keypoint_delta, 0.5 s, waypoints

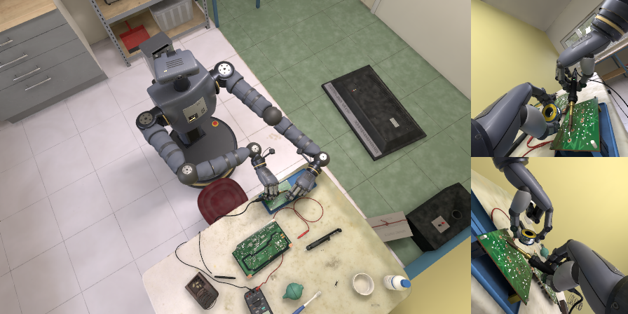R 113 1283 329, -2 73 -68, 63 -52 -57, 13, tips 16 32 125, 21 61 126, 5 60 125, -12 59 121, -27 57 109. L 209 1296 334, -50 67 -54, 37 73 57, 35, tips 15 -22 124, 23 -71 125, 7 -72 125, -10 -43 56, -22 -42 51. Base. Camera 2137, -3 93 38, 100 4 0

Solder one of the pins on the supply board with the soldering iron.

R501506500510492493493506508t498518494i499488496m500496498r500499500 L498505502496490492507512508t500483496i499506498m500508498r500500500l501500500 B500500500
